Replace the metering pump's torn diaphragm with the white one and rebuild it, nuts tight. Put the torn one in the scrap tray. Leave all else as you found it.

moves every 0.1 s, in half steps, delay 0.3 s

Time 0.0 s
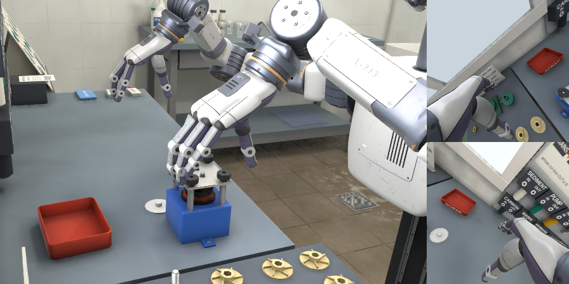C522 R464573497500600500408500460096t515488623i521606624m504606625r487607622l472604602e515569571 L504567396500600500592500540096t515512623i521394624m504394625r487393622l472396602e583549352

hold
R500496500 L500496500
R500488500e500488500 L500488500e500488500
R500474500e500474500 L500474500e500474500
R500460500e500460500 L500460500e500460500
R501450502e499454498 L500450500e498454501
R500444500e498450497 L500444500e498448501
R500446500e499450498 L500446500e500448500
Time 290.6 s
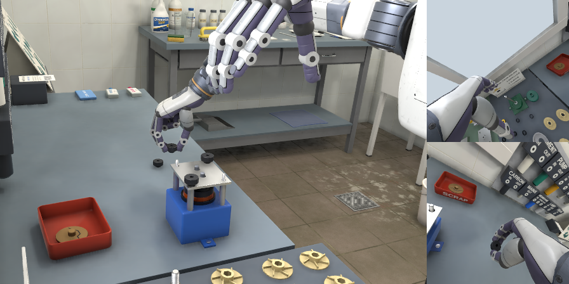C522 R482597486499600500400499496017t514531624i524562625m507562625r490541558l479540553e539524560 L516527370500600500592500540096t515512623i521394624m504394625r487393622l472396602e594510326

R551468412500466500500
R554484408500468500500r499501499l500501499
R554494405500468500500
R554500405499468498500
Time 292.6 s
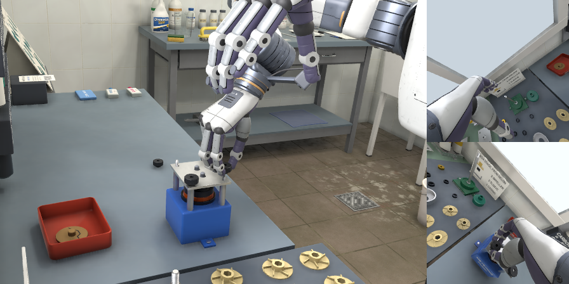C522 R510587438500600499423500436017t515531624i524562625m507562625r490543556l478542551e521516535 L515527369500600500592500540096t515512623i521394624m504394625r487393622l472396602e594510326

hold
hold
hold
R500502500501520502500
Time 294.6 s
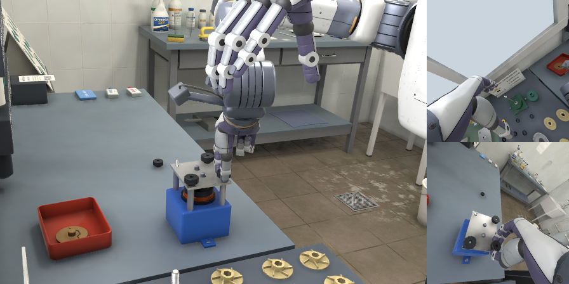C522 R510590438500600500507500600017t515531624i524562625m507562625r490543556l478542551e513517488 L515527369500600500592500540096t515512623i521394624m504394625r487393622l472396602e594510326

R499500503498612501500
R499500503500614500500
R499500503500614500500e502502578
R499500503498612501500
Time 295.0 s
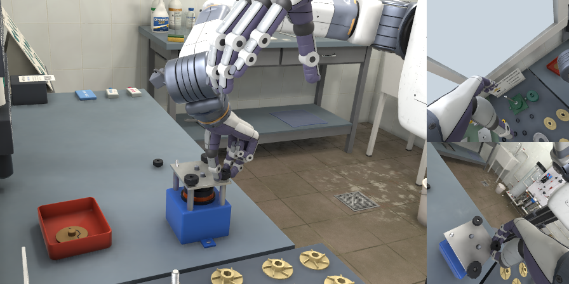C522 R510590438500600500575500566017t515531624i524562625m507562625r490543556l478542551e512521492 L515527369500600500592500540096t515512623i521394624m504394625r487393622l472396602e594510326

R499500503498612501500
R499500503498614501500
R499500503498614501500
R499500503498614501500
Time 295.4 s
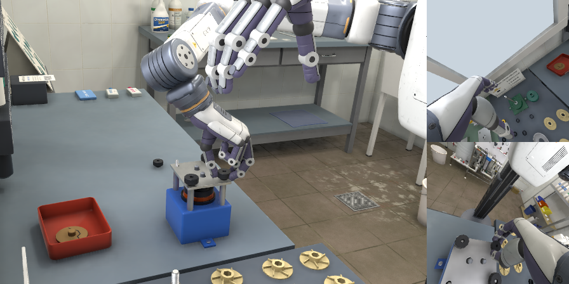C522 R510590438500600501600500494017t515531624i524562625m507562625r490543556l478542551e512522506 L515527369500600500592500540096t515512623i521394624m504394625r487393622l472396602e594510326

R501500502498610501500e533476588
R501500502498602501500
R501500502497590502500
R501500502497572502500
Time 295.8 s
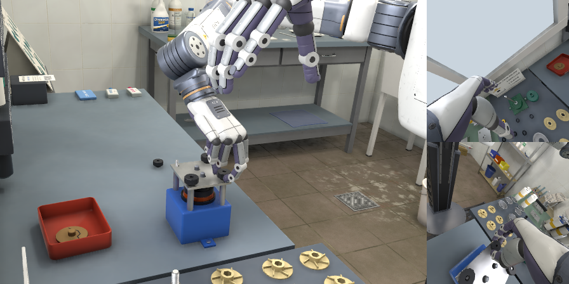C522 R510590438500600501566501425017t515531624i524562625m507563625r490543556l478542551e516522525 L515527369500600500592500540096t515512623i521394624m504394625r487393622l472396602e594510326

R501500502498542501500
hold
hold
hold
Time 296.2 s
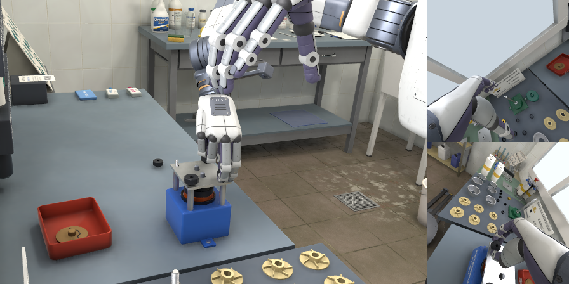C522 R510590438501600500514500401017t515531624i524562625m507563625r490543556l478542551e522515536 L516527369500600500592500540096t515512623i521394624m504394625r487393622l472396602e594510325

R500500500501496502500t504518494i499491498m499491497
R498500501501492502500t502508498i499496499m500496499
R498500501500478500500t500499500i500501500m500501500
R498500501500458500500t499497500i500503500m500503500
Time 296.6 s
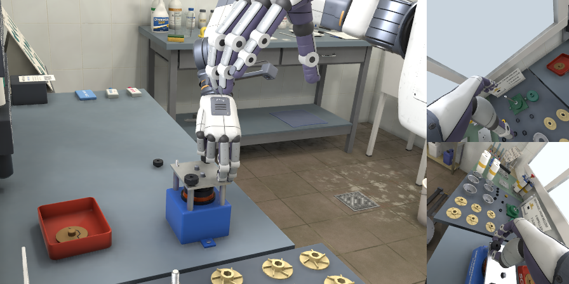C522 R510590438500600500511500401017t515531624i524562625m507563625r490543556l478542551e522514537 L515527369500600500592500540096t515512623i521394624m504394625r487393622l472396602e594510325

R498502501500426500500t499495500i500504500m500504500
R500502500500398500500
R499500498500382500500t500498500
R498498497500380500500
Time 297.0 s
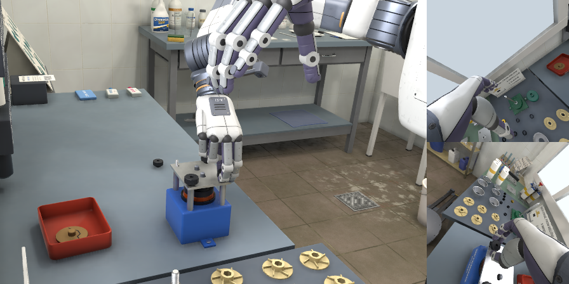C522 R510590438500600500532500405022t515529624i524566626m506565625r490543556l478542551e521516536 L516527369500600500592500540096t515512623i521394624m504394625r487393622l472396602e594510326

R501500497500378500500r500499501l500499501
R502500499500380500500t500499500r500498503l500499503
R502500499500380500500i500501500m500501500r500498504
R499500498501380502500r500499506l501498505
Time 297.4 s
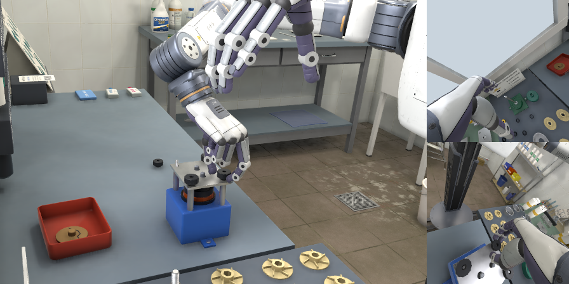C522 R509590438500600500590500457027t515526624i524568626m506568625r490543556l478542551e515523521 L515527369500600500592500540096t515512623i521394624m504394625r487393622l472396602e594510326

R499500498502380503500l501499504e497484410
R499500498502380503500r500500504e503458416
R499500498502380503500l500500502e509438428
R500498500501378502500r500500502e514428439
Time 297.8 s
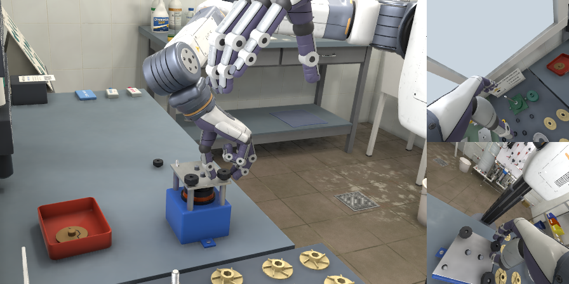C522 R510590438501600499593500538028t514525624i524568626m506569625r490541562l478540555e512524502 L515527369500600500592500540096t515512623i521394624m504394625r487393622l472396602e594510326

R501498502501380502500l500500502
R499498503501380502500l501500501
R498500501500382500500e507466503
R500502500500380500500l501499501
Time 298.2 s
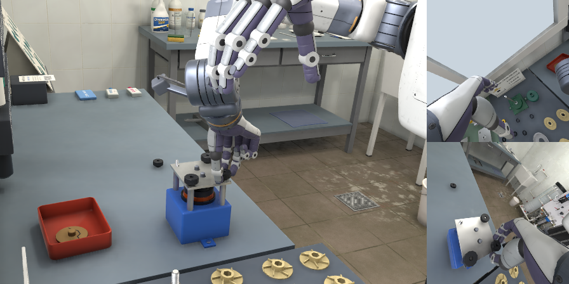C522 R510590438500600500533500594029t514525624i524569626m506569625r490541565l478540558e513514487 L516527369500600500592500540096t515512623i521394624m504394625r487393622l472396602e594510326

R503500501500380500500
R503500501500380500500e502480549
R500498500500382500500
R499500503500382500500
